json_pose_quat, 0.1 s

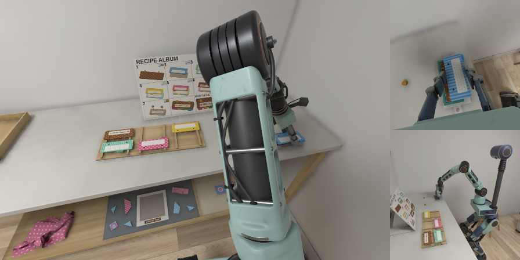R 496 -325 63, 7 -57 -82, -99 -12 0, 55. Base. Camera 3 127 579, 73 -7 -68, -10 -99 0
{"arm": {"position": [0.496, -0.325, 0.063], "rotation": [0.199, 0.714, -0.633, 0.224], "gripper": 0.055}, "base": [0.000, 0.000, 0.000]}

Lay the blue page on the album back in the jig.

{"arm": {"position": [0.506, -0.322, 0.061], "gripper": 0.049}}
